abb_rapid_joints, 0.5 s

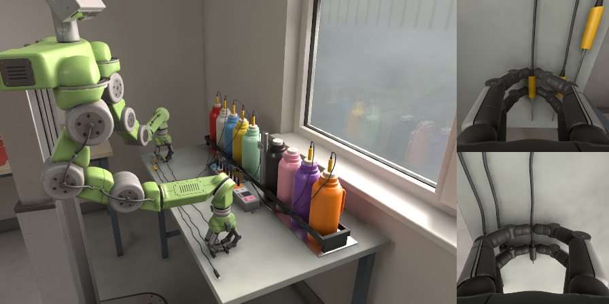R joints -10 -31 80 38 33 -104 30, 440 -132 -3, 0 0 -100, 98 22 0, 1, tips 18 -10 130, 18 8 130, -18 13 130, -18 -13 130. L joints 66 29 7 60 40 -118 -16, 290 673 15, 0 0 -100, -98 -18 0, 4, tips 19 8 147, 18 -11 147, -18 -15 147, -18 14 147. Torso joints 685. Base. Camera 233 -1089 791, 22 89 -39, 97 -24 -1
T_ROB_R: MoveAbsJ [-10.1,-31.4,79.6,38.3,33.0,-104.4,30.5], vmax, fine, tool0;
T_ROB_R: g_MoveTo 1.5;
T_ROB_R: Set_thumb [18.4,-9.7,130.1];
T_ROB_R: Set_index [18.4,7.8,130.2];
T_ROB_R: Set_middle [-18.4,12.5,130.1];
T_ROB_R: Set_ring [-18.4,-13.4,130.0];
T_ROB_L: MoveAbsJ [66.2,29.1,7.1,60.0,39.8,-118.2,-15.6], vmax, fine, tool0;
T_ROB_L: g_MoveTo 3.7;
T_ROB_L: Set_thumb [18.8,8.3,146.9];
T_ROB_L: Set_index [18.4,-11.4,146.8];
T_ROB_L: Set_middle [-18.4,-15.0,146.7];
T_ROB_L: Set_ring [-18.4,13.9,146.7];
Set_torso [685.1];
Set_base [0.0,0.0,0.0];

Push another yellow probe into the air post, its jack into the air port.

T_ROB_R: MoveAbsJ [-10.1,-31.2,79.5,38.2,33.0,-104.3,30.4], vmax, fine, tool0;
T_ROB_R: g_MoveTo 0.0;
T_ROB_R: Set_thumb [18.3,-4.1,127.9];
T_ROB_R: Set_index [18.4,-0.2,127.0];
T_ROB_R: Set_middle [-18.4,6.2,127.2];
T_ROB_R: Set_ring [-18.4,-6.9,127.1];
T_ROB_L: MoveAbsJ [66.2,29.2,7.0,59.8,39.8,-118.0,-15.8], vmax, fine, tool0;
T_ROB_L: g_MoveTo 0.0;
T_ROB_L: Set_thumb [18.8,2.0,144.0];
T_ROB_L: Set_index [18.4,-1.4,142.9];
T_ROB_L: Set_middle [-18.4,-2.9,142.7];
T_ROB_L: Set_ring [-18.4,2.8,142.3];
Set_base [0.0,-0.1,0.0];
